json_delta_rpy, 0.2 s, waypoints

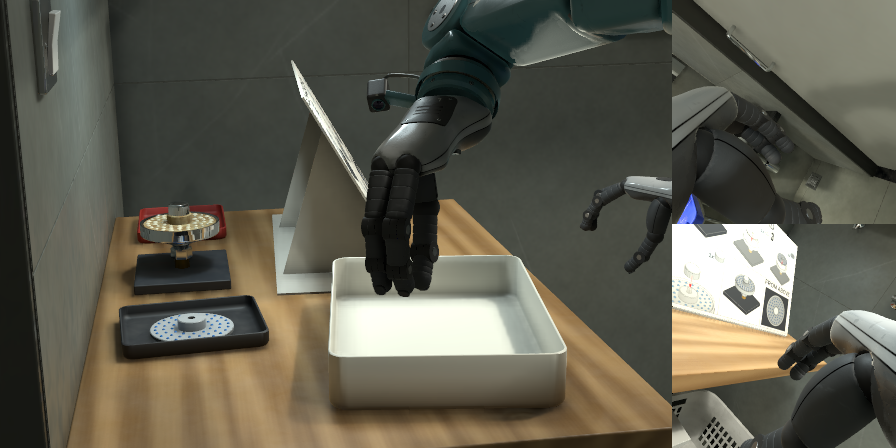R 401 -229 50, 54 1 -84, 78 -38 50, 70, tips 15 4 125, 21 89 125, 4 90 125. L 398 502 223, -6 25 -97, 4 -97 -26, 50, tips 15 -14 124, 21 -79 125, 4 -79 125. Base. Camera 106 1199 465, 43 -86 -26, -90 -44 -2

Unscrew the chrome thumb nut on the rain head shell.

{"right": {"position": {"x": -0.2, "y": 0.1, "z": 0.3}, "thumb": {"thumb_x": 0.0, "thumb_y": -0.1, "thumb_z": -0.8}, "index": {"index_x": -0.1, "index_y": 0.1, "index_z": 0.0}, "middle": {"middle_x": 0.0, "middle_y": 0.2, "middle_z": 0.1}}, "left": {"position": {"x": 0.2, "y": -0.2, "z": 0.0}, "rotation": {"roll": 0.0, "pitch": 0.0, "yaw": -0.1}, "thumb": {"thumb_x": -0.2, "thumb_y": 0.3, "thumb_z": 0.2}, "index": {"index_x": 0.0, "index_y": -0.2, "index_z": 0.0}}, "base": {"forward": 1.7, "left": -1.1, "turn_left": -0.1}}
